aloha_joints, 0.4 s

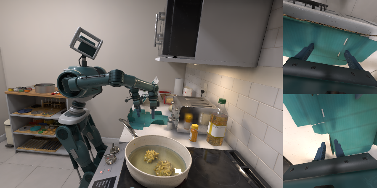R joints 105 14 -118 69 -70 70 -132, 572 -84 65, 8 1 -100, -1 100 1, 28. L joints 74 29 -83 106 -118 89 -103, 461 74 15, 25 0 -97, -1 100 0, 99. Torso joints 425. Base. Camera 537 -1083 470, -6 97 -24, 100 7 6
[1.284, 0.502, -1.455, 1.858, -2.067, 1.558, -1.804, 0.90, 1.824, 0.248, -2.064, 1.198, -1.220, 1.216, -2.311, 0.25, 0.425, 0.000, 0.000, 0.000]

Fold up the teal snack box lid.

[1.274, 0.503, -1.464, 1.847, -2.073, 1.544, -1.818, 0.91, 1.815, 0.232, -2.068, 1.170, -1.233, 1.213, -2.317, 0.25, 0.424, 0.000, 0.000, 0.000]
